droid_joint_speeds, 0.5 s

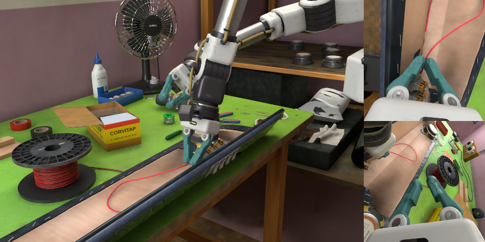R joints -12 97 70 42 -4 37 -148, 508 310 162, -6 92 -40, 52 37 77, 9. L joints 12 48 -9 116 -59 16 125, 391 376 65, 3 37 -93, 100 -8 0, 0. Torso joints 729. Camera -52 956 423, 59 -73 -35, -78 -62 -3

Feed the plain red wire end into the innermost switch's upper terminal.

[0.00, 0.00, 0.00, 0.00, 0.00, 0.00, 0.00, 0.87, -0.03, -0.02, 0.02, 0.01, 0.02, 0.03, 0.01, 1.00, 0.000]
